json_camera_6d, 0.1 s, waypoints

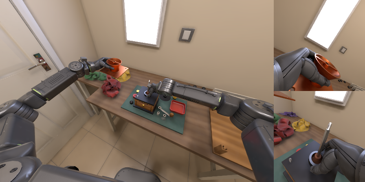R 78 14 625, -43 58 69, 17 -69 70, 31, tips 13 9 105, 13 69 106, 5 36 63, -8 34 55, -18 33 50. L -145 -169 571, 97 18 15, -6 80 -60, 63, tips 12 1 105, 17 -82 106, 3 -68 106, -10 -72 102, -24 -90 84. Base. Camera 573, 0 -71 -70
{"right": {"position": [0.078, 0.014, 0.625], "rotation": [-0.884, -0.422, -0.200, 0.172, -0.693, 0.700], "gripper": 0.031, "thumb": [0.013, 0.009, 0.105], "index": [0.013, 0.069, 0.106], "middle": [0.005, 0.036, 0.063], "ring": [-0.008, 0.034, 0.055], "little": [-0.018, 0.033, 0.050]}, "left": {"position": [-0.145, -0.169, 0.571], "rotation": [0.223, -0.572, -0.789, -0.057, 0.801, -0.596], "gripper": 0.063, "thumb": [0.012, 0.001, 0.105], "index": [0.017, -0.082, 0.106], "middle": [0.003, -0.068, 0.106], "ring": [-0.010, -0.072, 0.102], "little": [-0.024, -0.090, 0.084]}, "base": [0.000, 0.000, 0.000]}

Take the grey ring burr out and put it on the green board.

{"right": {"position": [0.078, 0.013, 0.625], "rotation": [-0.888, -0.415, -0.196, 0.169, -0.692, 0.702], "gripper": 0.013, "thumb": [0.013, 0.021, 0.103], "index": [0.013, 0.055, 0.104], "middle": [0.005, 0.036, 0.060], "ring": [-0.008, 0.034, 0.053], "little": [-0.018, 0.033, 0.048]}, "left": {"position": [-0.144, -0.169, 0.570], "rotation": [0.224, -0.572, -0.789, -0.057, 0.801, -0.596], "gripper": 0.048, "thumb": [0.014, -0.014, 0.106], "index": [0.017, -0.079, 0.107], "middle": [0.004, -0.059, 0.105], "ring": [-0.010, -0.072, 0.102], "little": [-0.025, -0.090, 0.084]}, "base": [0.000, 0.000, 0.000]}
